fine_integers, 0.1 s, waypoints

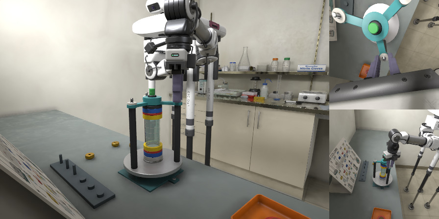R 650 439 229, 1 0 -100, -89 -45 0, 22. Base. Camera 1073 735 302, -76 -62 -20, -63 78 0
65015,43874,22901,26752,-16471,97,2168,0,0,0

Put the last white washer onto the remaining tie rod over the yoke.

65022,43883,22816,26725,-16591,66,3568,10,30,1
